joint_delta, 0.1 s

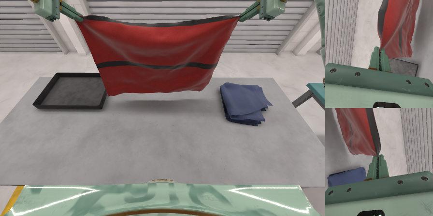R joints 81 35 -37 61 98 -99 -54, 674 -313 1299, 58 34 -74, 79 1 62, 3. L joints 90 41 -59 55 115 -86 -66, 674 323 1300, 55 -42 -72, -78 4 -63, 2. Torso joints 465. Base. Head 0 54. Camera 104 0 1492, 58 0 -81, 0 -100 0

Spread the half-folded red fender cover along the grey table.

R481506501501502504493497 L480503502500499507491498 B500500500 E501500
